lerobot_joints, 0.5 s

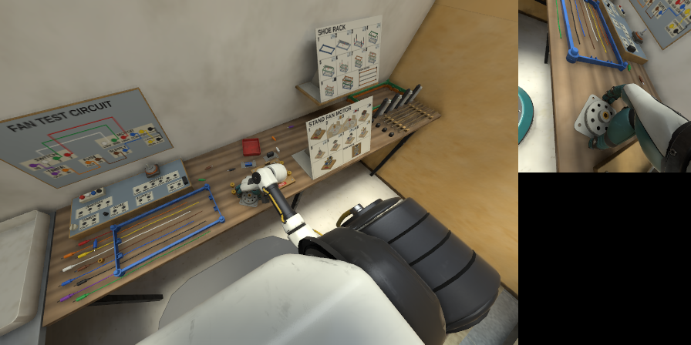R joints 0 6 99 34 -75 -51, 406 -181 819, 0 0 -100, 64 77 0, 85, tips 15 -3 124, 24 96 125, 6 97 126, -10 41 59, -22 40 54. Torso joints 459. Base. Head -29 55. Camera 53 -37 1553, 50 -28 -82, -49 -87 0
{"j1.pos": 0.1, "j2.pos": 6.1, "j3.pos": 99.0, "j4.pos": 34.0, "j5.pos": -74.7, "j6.pos": -50.8, "grip.pos": 88, "thumb_x.pos": 14.9, "thumb_y.pos": -3.1, "thumb_z.pos": 124.5, "index_x.pos": 24.1, "index_y.pos": 96.4, "index_z.pos": 125.5, "middle_x.pos": 6.0, "middle_y.pos": 96.5, "middle_z.pos": 125.6, "ring_x.pos": -9.7, "ring_y.pos": 40.8, "ring_z.pos": 59.1, "little_x.pos": -21.7, "little_y.pos": 39.5, "little_z.pos": 53.6, "t1.pos": 459.1, "forward.pos": 0.0, "left.pos": 0.0, "turn_left.pos": 0.0, "pan.pos": -29.1, "tilt.pos": 54.9}

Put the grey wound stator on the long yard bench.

{"j1.pos": 0.1, "j2.pos": 6.5, "j3.pos": 102.5, "j4.pos": 33.8, "j5.pos": -77.5, "j6.pos": -48.7, "grip.pos": 88, "thumb_x.pos": 14.9, "thumb_y.pos": -2.6, "thumb_z.pos": 124.5, "index_x.pos": 24.0, "index_y.pos": 96.8, "index_z.pos": 125.4, "middle_x.pos": 6.0, "middle_y.pos": 97.7, "middle_z.pos": 125.6, "ring_x.pos": -9.7, "ring_y.pos": 40.2, "ring_z.pos": 63.6, "little_x.pos": -21.0, "little_y.pos": 38.9, "little_z.pos": 58.7, "t1.pos": 459.0, "forward.pos": -0.2, "left.pos": 0.1, "turn_left.pos": 0.0, "pan.pos": -29.1, "tilt.pos": 54.9}
